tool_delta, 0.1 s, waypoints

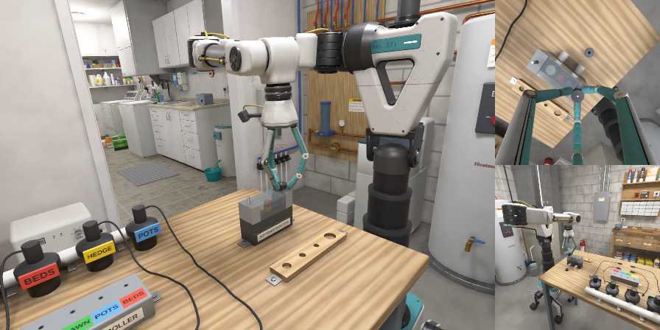R 64 256 631, 0 100 0, 65 0 76, 22, tips 0 -17 199, 15 7 200, -16 9 199. Base. Camera 365, -2 30 95, 100 7 0

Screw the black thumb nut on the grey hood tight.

R500500500500500575485t500506498i491499498m508492497 B500500500
